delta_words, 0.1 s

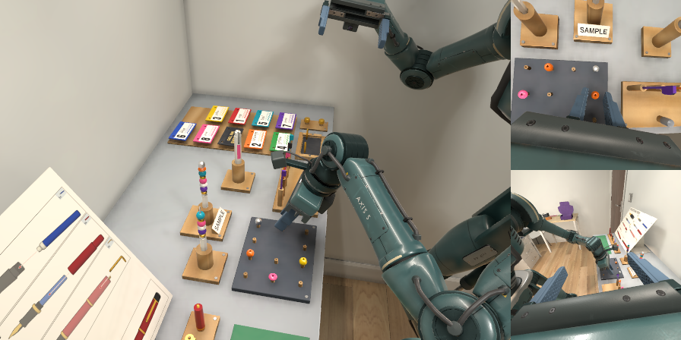R 196 261 791, -23 27 -94, -97 -15 19, 110. L 65 557 571, -41 90 16, 37 0 93, 28. Camera 593, 1 61 79, 100 -1 0

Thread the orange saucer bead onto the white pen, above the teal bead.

L left 1 down 11
